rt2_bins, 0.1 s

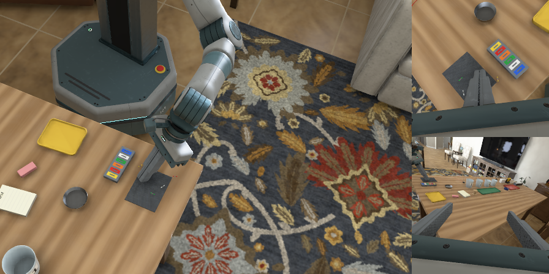R 645 -62 225, 56 78 -26, 83 -55 13, 128. L 604 621 20, 45 -22 -87, -43 -90 0, 1. Camera 1008 937 1070, -48 -20 -85, -52 85 10

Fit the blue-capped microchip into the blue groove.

0 128 128 128 128 128 128 0 125 121 134 131 131 106 255
